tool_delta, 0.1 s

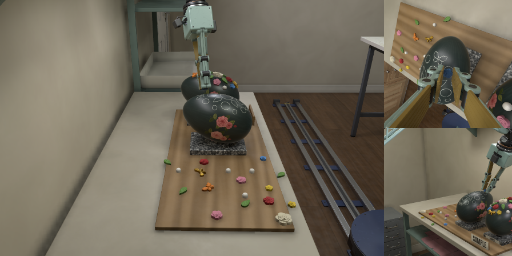R 39 355 1115, 11 89 -43, -20 45 87, 20. Base. Camera 1446, 0 43 90, 100 1 0

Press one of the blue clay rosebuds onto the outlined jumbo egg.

R500499504501500501495 B500500500
